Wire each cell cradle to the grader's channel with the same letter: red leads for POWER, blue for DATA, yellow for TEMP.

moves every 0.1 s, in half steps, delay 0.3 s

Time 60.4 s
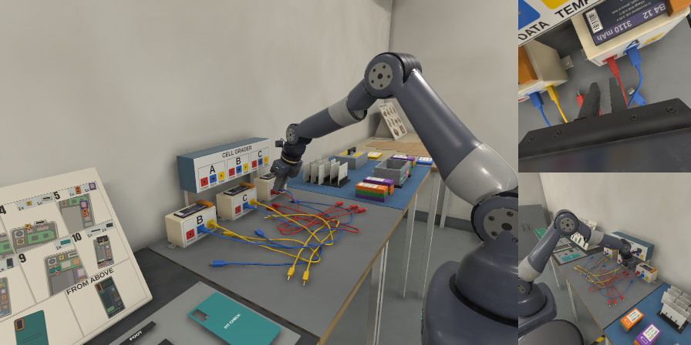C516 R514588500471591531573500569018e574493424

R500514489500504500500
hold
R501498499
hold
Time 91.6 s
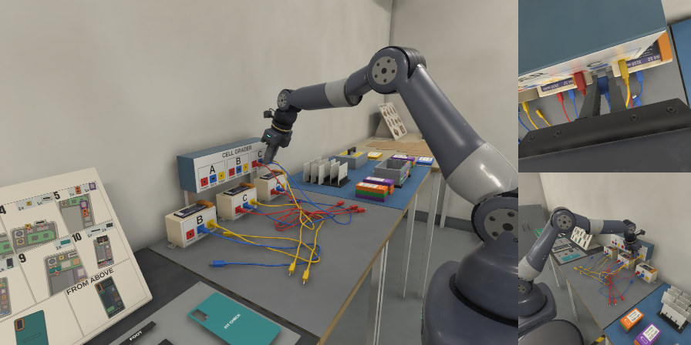C516 R505562502467590527561499579016e575491421

R490498509
R485498511
R482498513
R481498515
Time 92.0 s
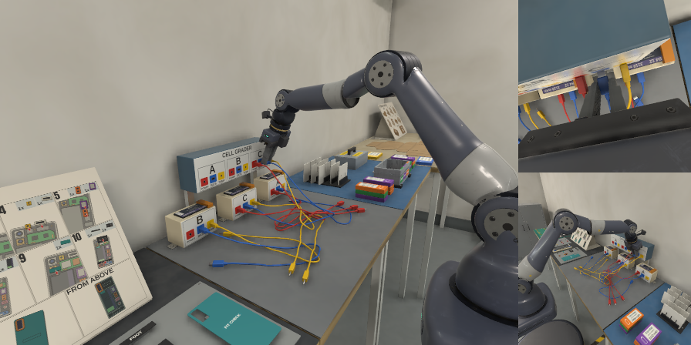C516 R504562503467591525561500579016e574492422

R481498515
R481498515
hold
hold
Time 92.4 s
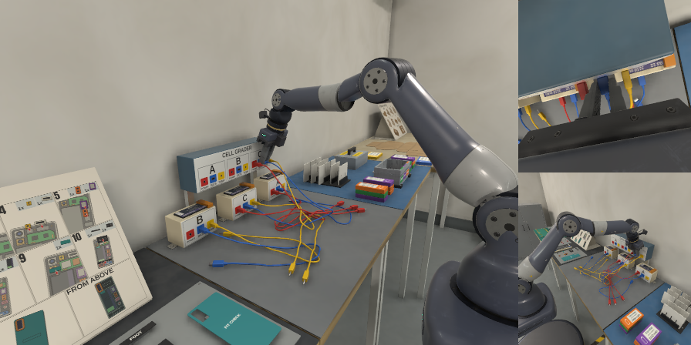C516 R502562505468592524561501579016e571496424

R482498513
R493498507
R501500499
R503498497
R503498497
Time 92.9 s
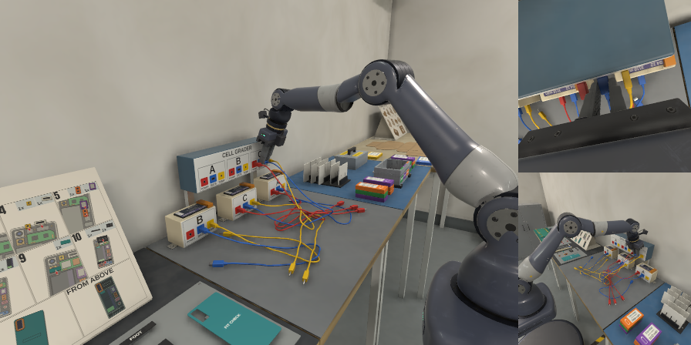C516 R502562505469592523561501579016e571497425

hold
hold
hold
hold
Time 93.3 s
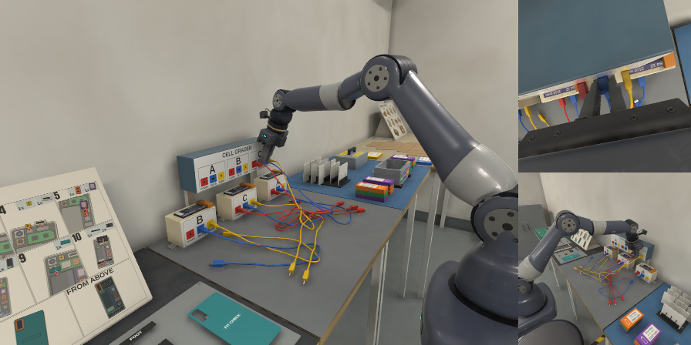C516 R502562505467591526561500579016e572494423

R504498496
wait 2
R504498496500500500510
R504498496500500500506
hold
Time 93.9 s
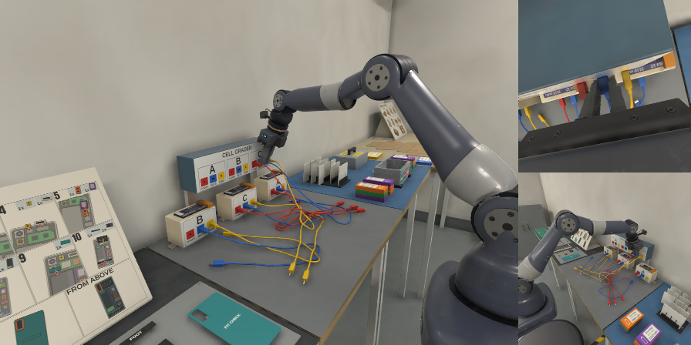C516 R502562505466591526561500579016e572494423

hold
R506490495
R512474486
R510466472500498500500
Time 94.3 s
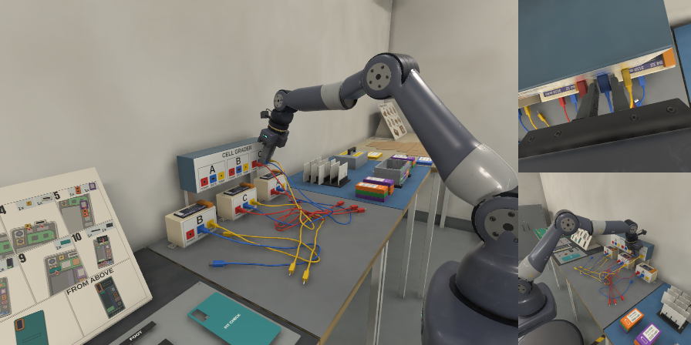C516 R502562504466591526561500579022e573494423

R496476452500494500500
R476490432500490500500
R461500416500488500500
R453504407500488500500
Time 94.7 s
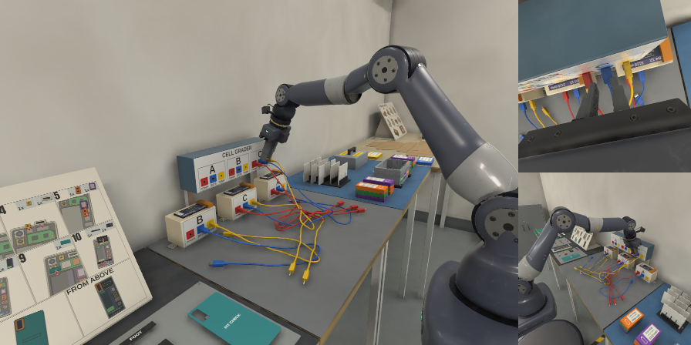C516 R504557500466591526560500580022e575490420

R452506403500486500500
R453506405500486500500
R456508410500488500500
R458512419500488500500
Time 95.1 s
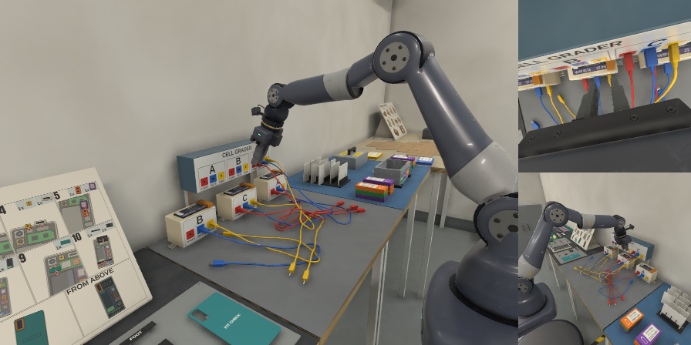C516 R494557482464590523553500585022e574485411

R461518425499488499500
R466524433500490500500
R470530441499492501500
R475538449499492501500
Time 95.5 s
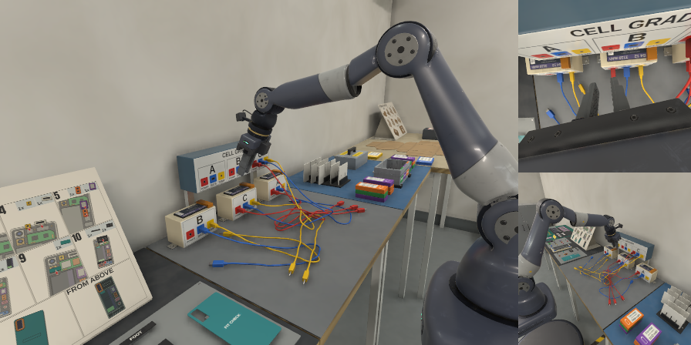C516 R484560463462591519545499589022e571483403

R481546455500492500500
R483552464500494500500
R486558470
R490564477
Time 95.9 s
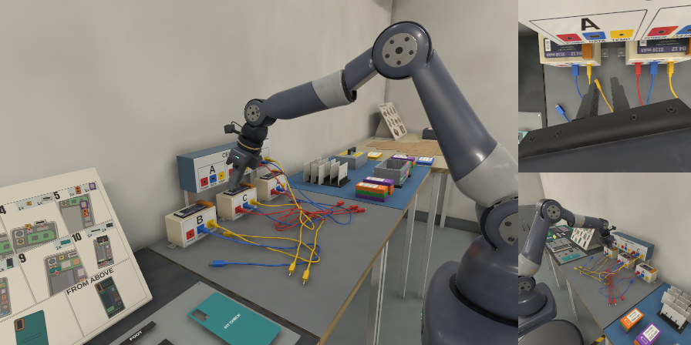C516 R477568451461591517539500592022e568484399

R494570484
R496568490
R500554494
R501534499
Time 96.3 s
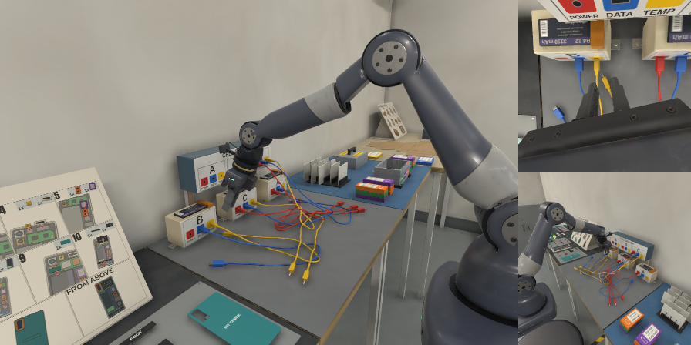C516 R474581445461591516537500593022e562487399

R503512500
hold
hold
hold
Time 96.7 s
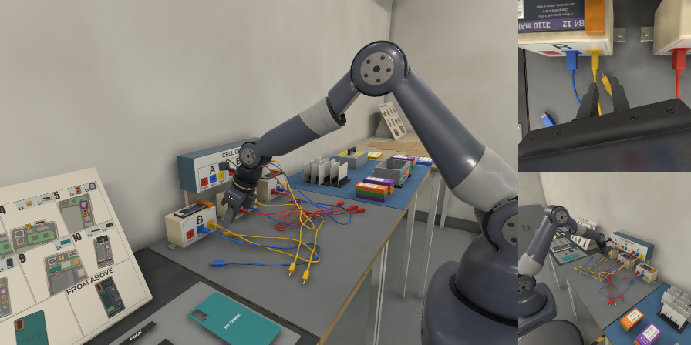C516 R473592444461591516537500593022e558491400

hold
R501498501
R500498503
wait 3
R503512500501486501493
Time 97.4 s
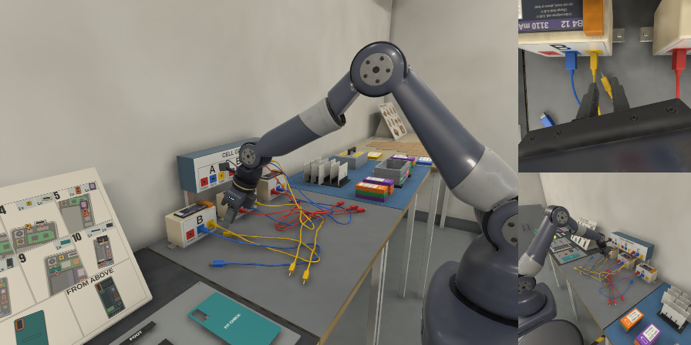C516 R473592444461591516537500593022e558491401

R503526500501474501500
R503534500500480500500
R501534499500488500500
R504526499
R504514499
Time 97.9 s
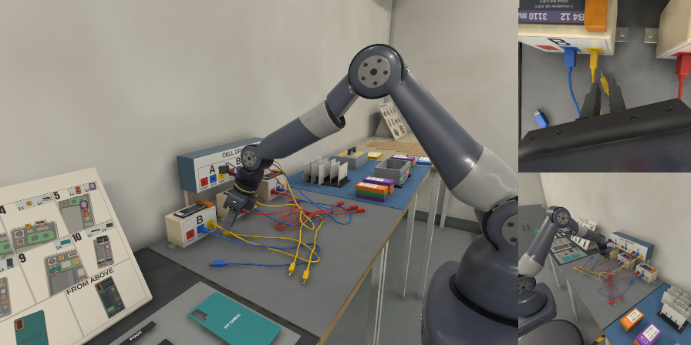C516 R473595444459590513528499596015e557492402

hold
hold
R503504497499500499485
hold
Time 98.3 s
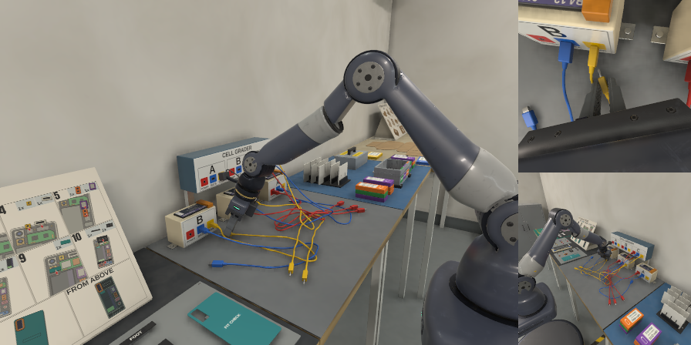C516 R473599444458590511523499597015e556494404

R503504500
hold
R503502500
R507490499
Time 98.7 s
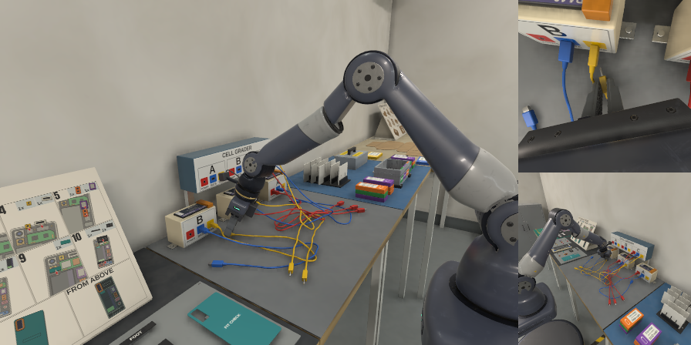C516 R473599444458590510523500597010e556494404

R511472498
R510442499500506500500
R506418500500510500500
R504408502500514500500
R503408503500518500500
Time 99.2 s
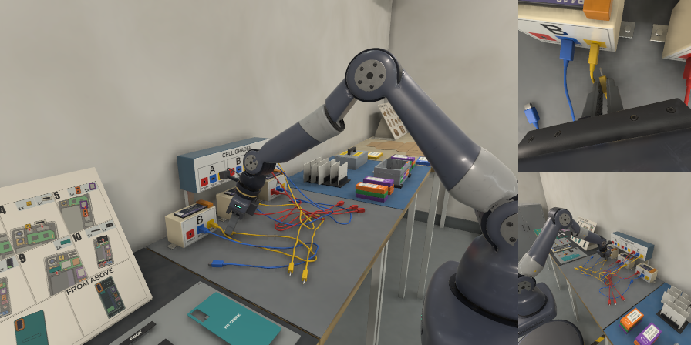C516 R474597444459590510522500597010e557493403

R505418506500516500500
R509434513500512500500
R513446523500512500500
R517454530500512500500
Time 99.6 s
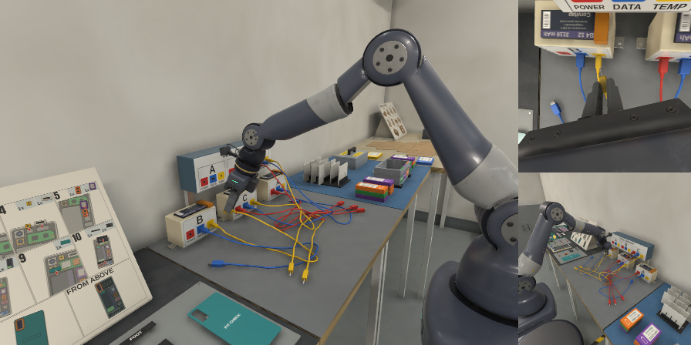C516 R475578444460590514533500595010e564486399

R524462541500512500500
R528468551500512500500
R533476559500514500500
R537484567500516500500
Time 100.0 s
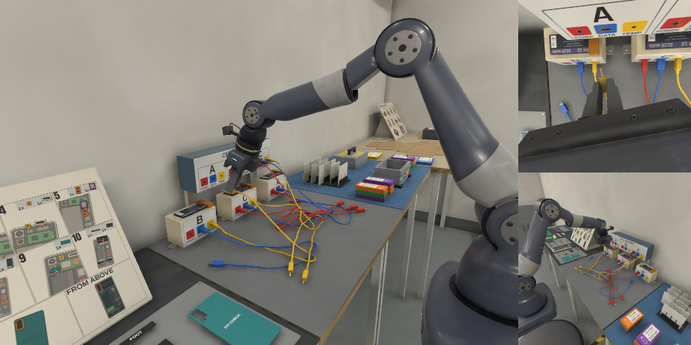C516 R477566449461591518541500591010e568483398

R545488578500518500500
R546492585500518500500
R543494585501516499500
R536498581501512499500
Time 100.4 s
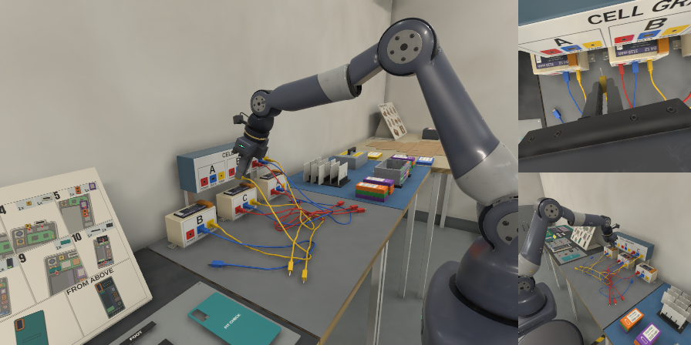C516 R484561461463591522551500586010e571482401

R520504563
R504508543501502501500
R498506521
hold
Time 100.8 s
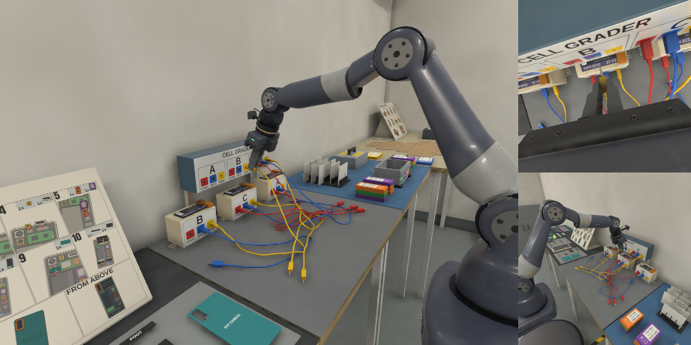C516 R493560480467591526560500580010e572485408

hold
hold
hold
R497498500
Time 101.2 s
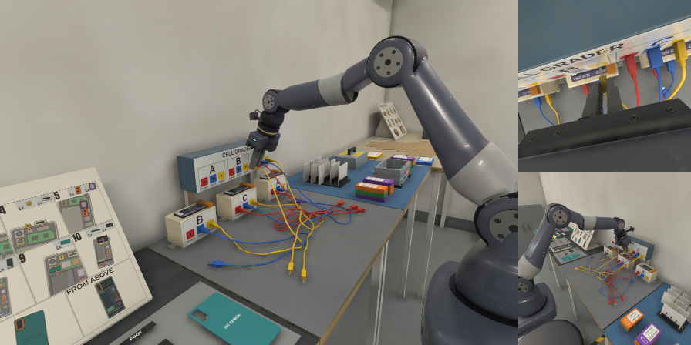C516 R493561486466590526561500579010e571487412

R493500504
R490500507499500499500
R487498509
R481498515
R477500519
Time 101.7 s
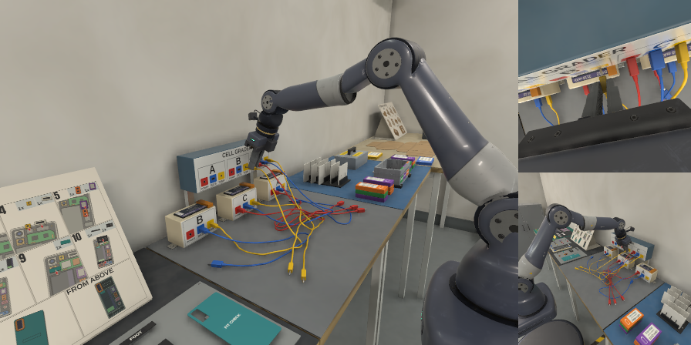C516 R492561486467591526561500579010e570488412

R477500519
R478500517
R477500519
hold
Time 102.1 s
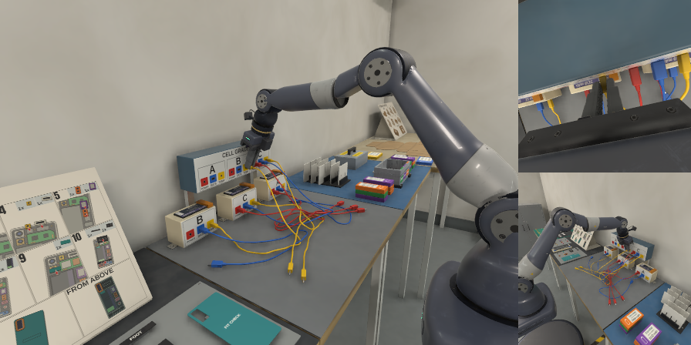C516 R489561488469592524561500579010e567492415

hold
R480500516
R487500509
R497500503
R499500501
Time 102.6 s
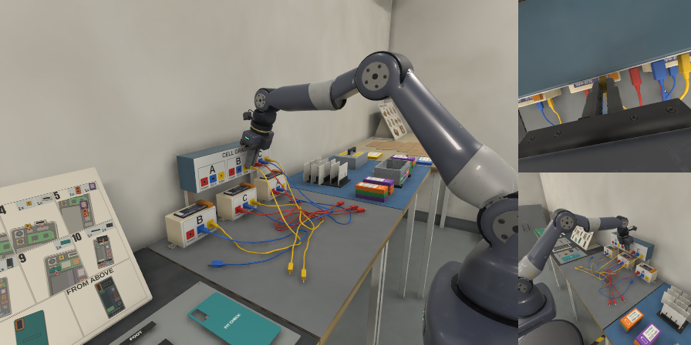C516 R489561488470592523561500579010e566494416

R499498501
hold
hold
R499498501501500504510
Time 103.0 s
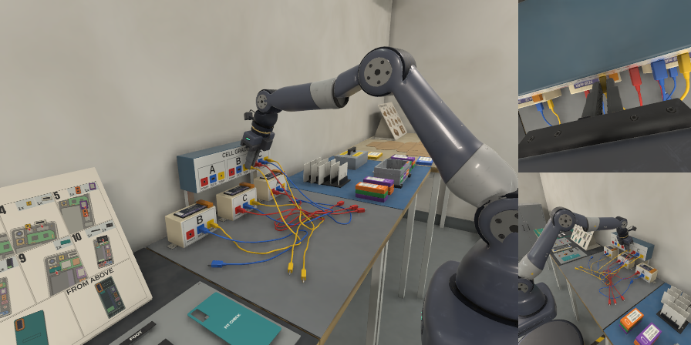C516 R489561488468591525561500579010e567491415

R499498501500500503507
R499498501501500501500
hold
R509490495
R517476489
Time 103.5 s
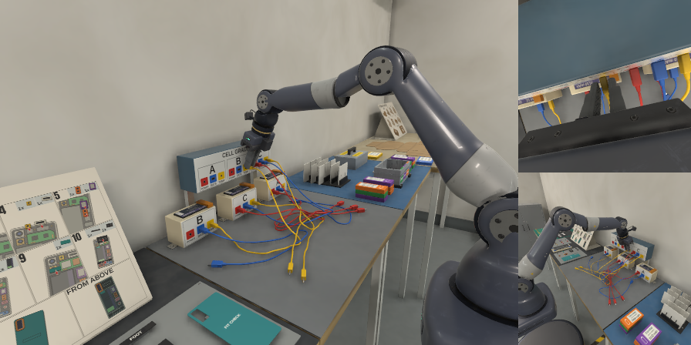C516 R489561488467591525561500579019e568491415

R530470489500508500500
R544482492500524500500
R553496495500534500500
R555508498500536500500
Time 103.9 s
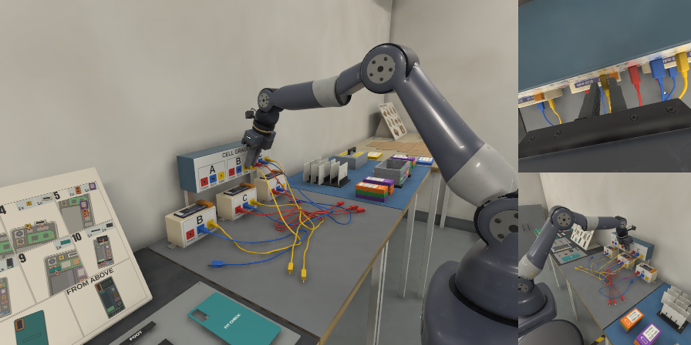C516 R490559488467591526561500579017e569489414

R555514501500536500500
R555516501500538500500
R554516499500536500500
R555516501500536500500
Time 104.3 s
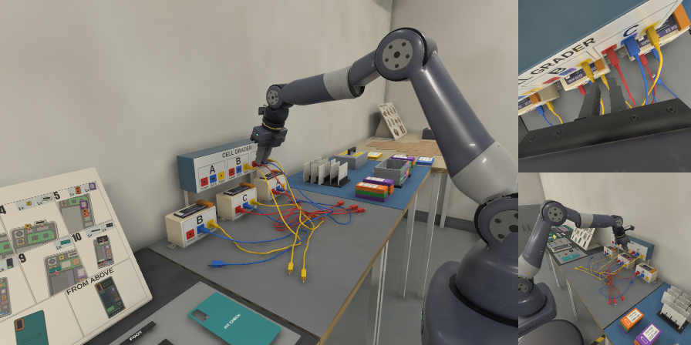C516 R501558486473591533577500564017e575484409

R555516501500536500500
R554514499500536500500
R555516501500538500500
R555516501500538500500
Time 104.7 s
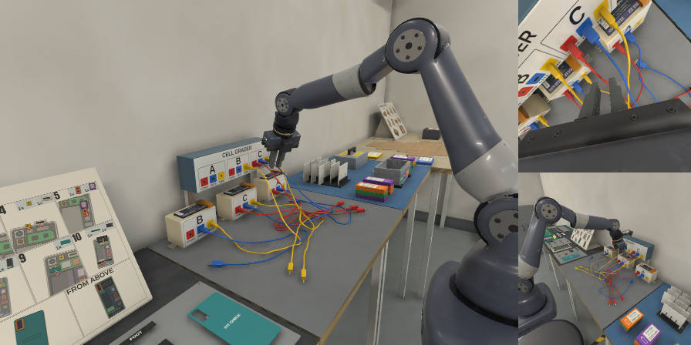C516 R512562486483591539592500540017e578480406

R557516500500538500500
R554516499500536500500
R554516499499536499500
R554514499499536499500
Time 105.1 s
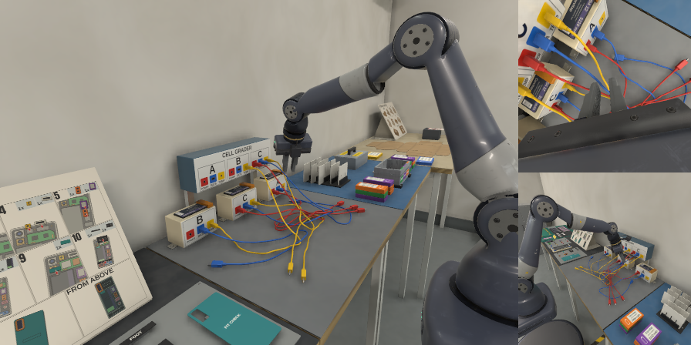C516 R524565486494590542599501513017e581479405

R555516498500536500500
R555516498500536500500
R554516497500536500500
R552516498500536500500
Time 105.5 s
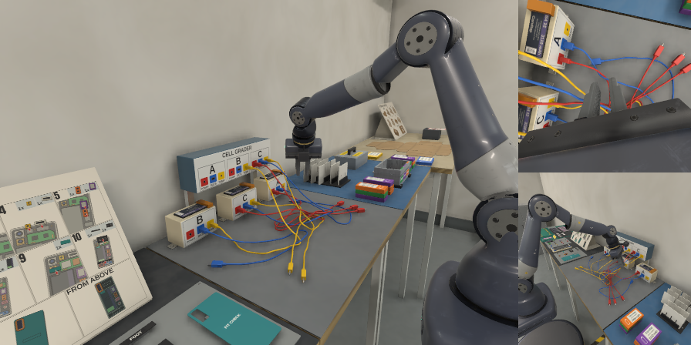C516 R536569486506591542599500486017e583478405

R555516498501536499500
R554516497500536500500
R554516497500536500500
R552516498500536500500
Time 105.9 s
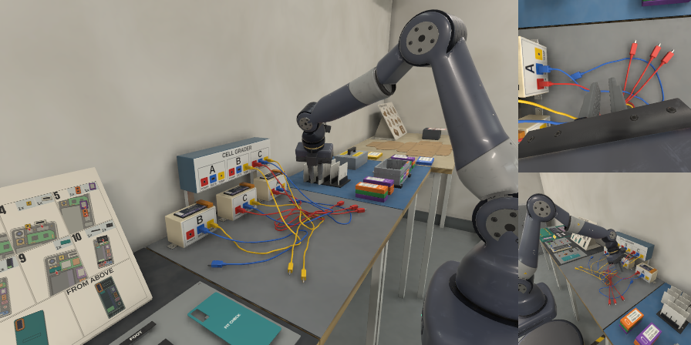C516 R547573486517591539591501459017e584478406

R554518497500536500500
R551520496500536500500
R548524496500536500500
R548526496500536500500
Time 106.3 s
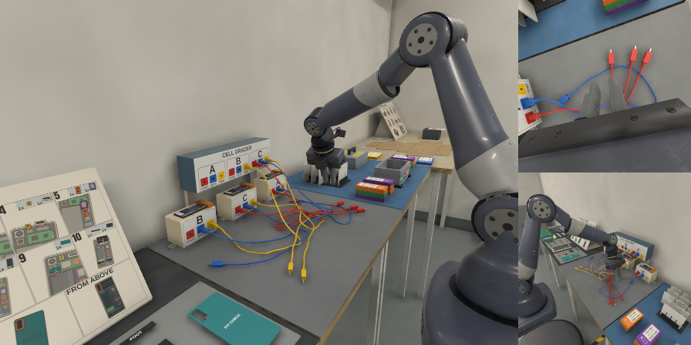C516 R559577485527591533576501435017e586478408

R547530498500532500500
R544536498500526500500
R536540497500516500500
R523538498
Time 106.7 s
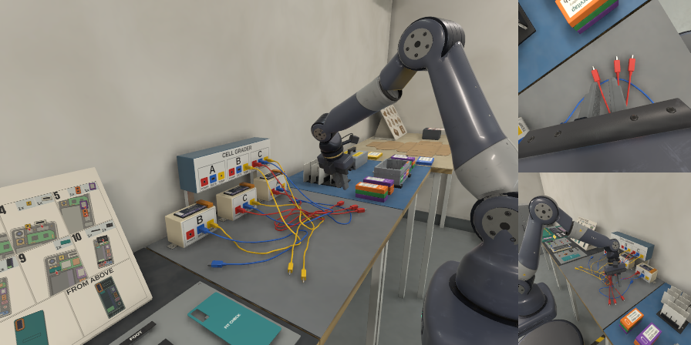C516 R570582484534591524556501417017e587480411

R511528498
R504512499500500500500
hold
R500498500
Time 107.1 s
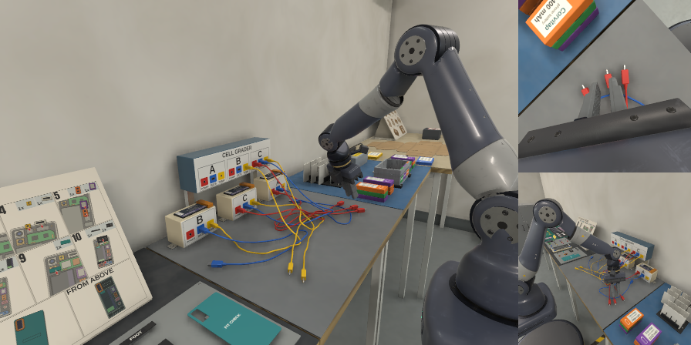C516 R577590484537591519544501410017e587482416

hold
hold
hold
R500500500
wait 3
R506504497500502500500
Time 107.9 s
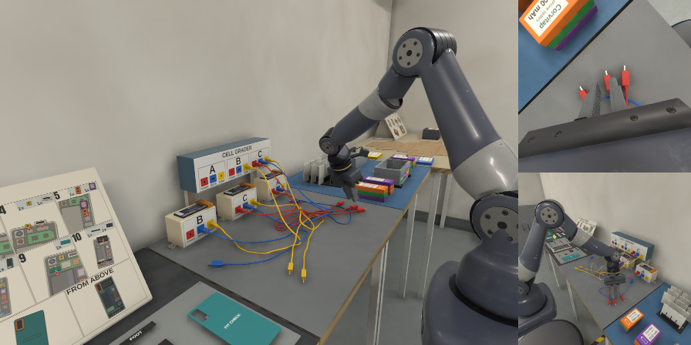C516 R578592484537591519544501410017e587483417

R510512496500504500500
R510520496500504500500
R506524497500504500500
R503528497
R501526499
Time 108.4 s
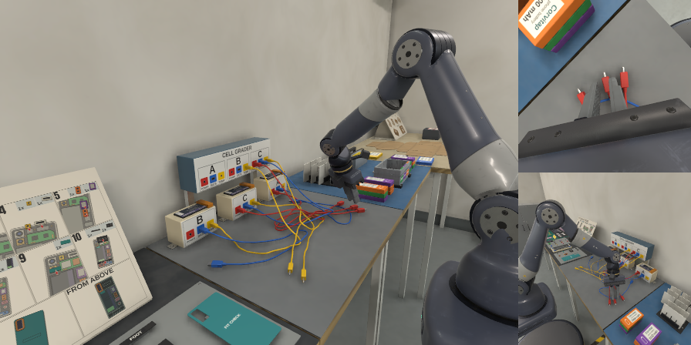C516 R579594483538591519543501410017e587483417

R500516500
hold
R501500499
hold
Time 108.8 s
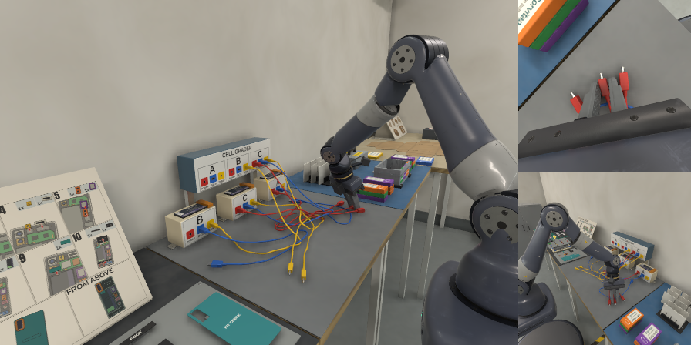C516 R579600483538591518541501409017e585485420

R501500499500500500483
hold
hold
hold
R500496500
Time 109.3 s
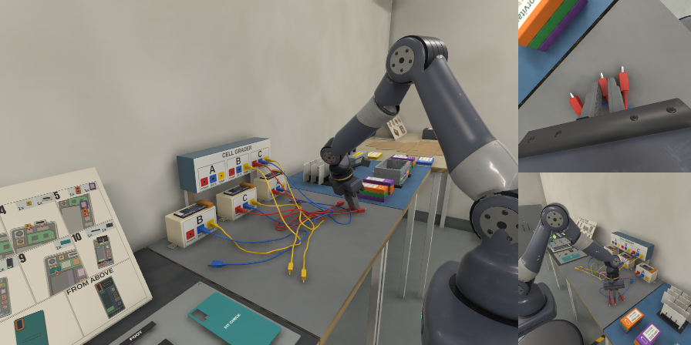C516 R579600483538591518541500409012e585486421

R500478500
R500454500500498500500
R500428500500488500500
R497412497500478500500
R488418484500472500500
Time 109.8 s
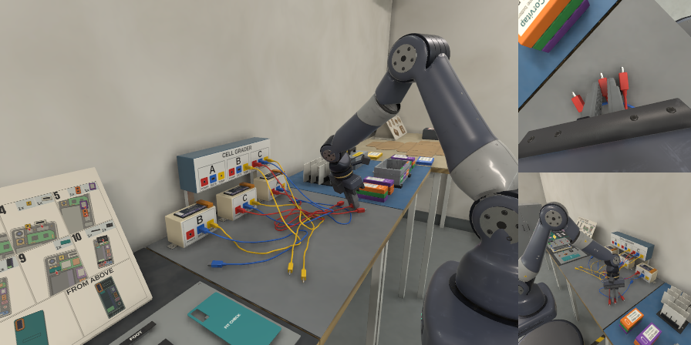C516 R579597483538591518542501409012e586485420

R473440468499472499500
R453466446499468499500
R438490429500466500500
R428498419500462500500
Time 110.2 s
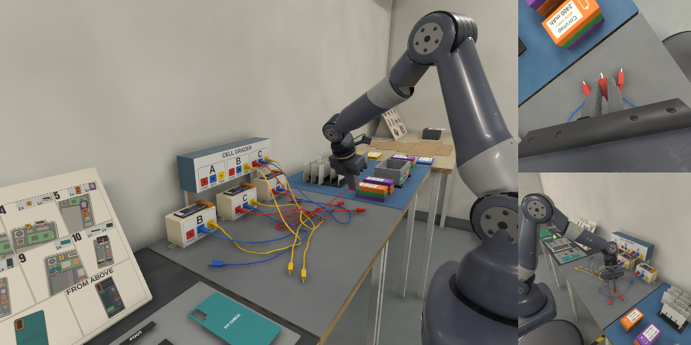C516 R577580481534591524557501418012e591477409

R430500418500462500500
R429500416499462501500
R430500418499462501500
R428500419499462501500
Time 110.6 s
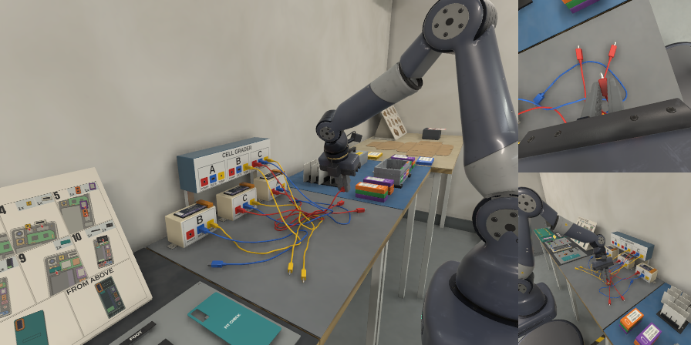C516 R563577466528590533576500436012e591473397

R428500419499464501500
R429500416499462501500
R430500418500462500500
R427500418500462500500
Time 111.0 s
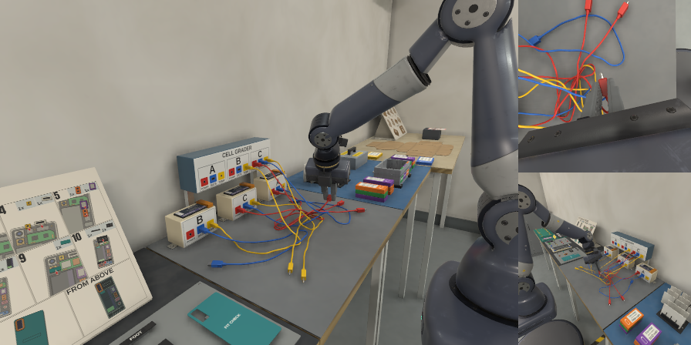C516 R547577448517590539592500460012e591471388

R426500419497462500500
R423500422497462500500
R421500426499464501500
R418500431499464501500
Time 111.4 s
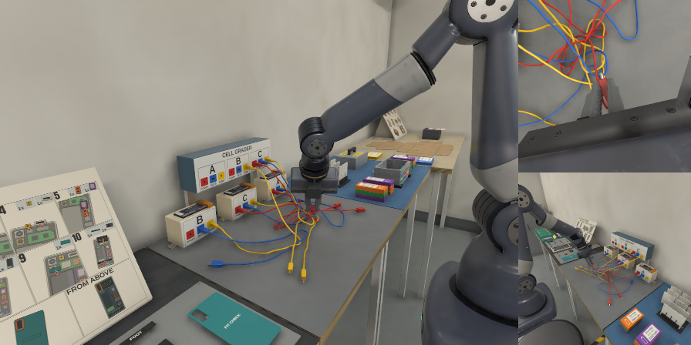C516 R530577430505590543599500488012e589470382

R412500437499462501500
R407502447499462501500
R405500459499464501500
R407500479500466500500
